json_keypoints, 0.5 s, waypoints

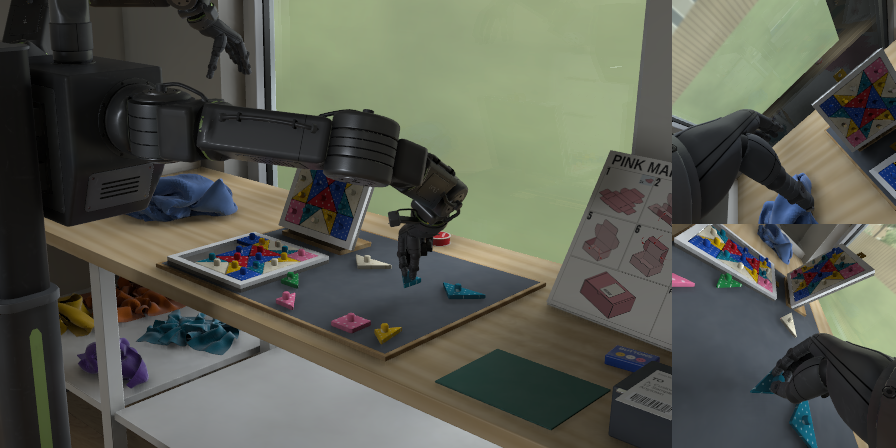R 496 -335 64, 0 0 -100, 50 87 0, 5, tips 13 30 104, 21 47 105, 5 50 105, -8 34 51, -18 33 46. L 529 208 365, 0 0 -100, -100 0 0, 81, tips 13 10 103, 18 -89 104, 3 -90 105, -11 -90 102, -24 -88 86. Base. Camera -681 -1322 624, 68 68 -29, 71 -71 0
{"right": {"points": [495.3, -334.5, 184.4, 489.5, -345.5, 64.4, 502.2, -323.6, 64.4], "thumb": [13.0, 30.3, 104.5], "index": [20.6, 47.0, 105.3], "middle": [5.3, 49.6, 105.2], "ring": [-8.2, 33.7, 50.6], "little": [-17.8, 33.1, 45.5]}, "left": {"points": [528.7, 207.8, 484.6, 478.2, 207.9, 364.7, 578.8, 207.9, 364.5], "thumb": [12.6, 10.3, 103.3], "index": [17.7, -89.0, 104.3], "middle": [3.3, -89.5, 105.2], "ring": [-10.5, -90.1, 102.1], "little": [-23.7, -87.9, 85.7]}, "base": [0.0, 0.0, 0.000]}

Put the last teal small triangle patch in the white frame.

{"right": {"points": [480.5, -198.9, 194.6, 475.9, -207.4, 74.6, 485.9, -190.1, 74.6], "thumb": [13.7, 37.8, 102.4], "index": [19.4, 42.4, 103.7], "middle": [5.1, 44.8, 103.3], "ring": [-8.2, 34.7, 48.7], "little": [-17.8, 34.4, 43.6]}, "left": {"points": [529.0, 208.2, 484.4, 478.6, 208.2, 364.4, 579.2, 208.2, 364.3]}, "base": [-0.2, 0.1, 0.000]}
